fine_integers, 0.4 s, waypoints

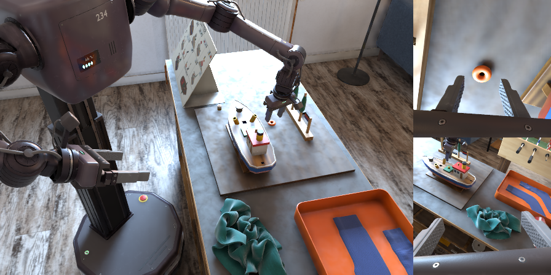R 407 -177 402, 34 79 -52, 94 -21 28, 110. L 425 530 58, -15 7 -99, -44 -90 0, 50. Base. Camera 827 -464 945, -43 58 -69, 81 59 -1
40699,-17691,40208,-17816,-16628,-12565,11000,42528,52984,5839,-30172,6946,2593,4960,0,0,0

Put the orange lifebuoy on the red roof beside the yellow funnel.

40675,-17694,40214,-17804,-16623,-12578,11000,42172,53215,3524,-30133,6982,2724,4960,3,-9,3
